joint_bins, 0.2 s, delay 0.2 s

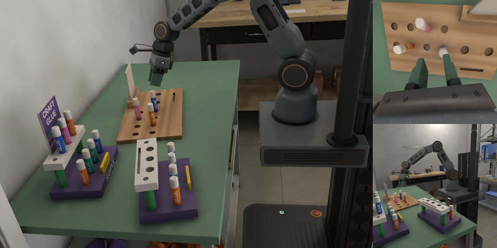R joints 14 22 102 21 40 -51, 561 -81 151, 34 15 -93, 39 -92 -1, 33. Torso joints 465. Base. Camera 197 1151 678, 18 -85 -49, -98 -15 -10

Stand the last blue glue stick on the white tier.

129 130 127 131 128 121 89 128 128 128 128
